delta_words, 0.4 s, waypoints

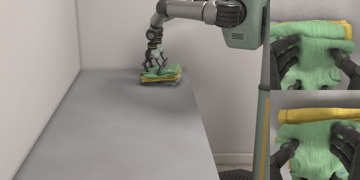R 126 680 2383, -1 100 -6, 97 0 -24, 56, tips 0 -38 145, 23 38 147, 0 36 147, -23 36 147. L 92 677 2256, 1 100 7, -97 0 25, 57, tips 0 38 145, 23 -36 147, 0 -36 147, -23 -40 147. Base. Camera 763, -1 33 94, 100 3 0

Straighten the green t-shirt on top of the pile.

R left 4 down 1 away 1 open 10t500495500i500503500m500505500r500505500 L left 3 away 1 open 10t500505500i500495500m500494500r500497500 B500500500
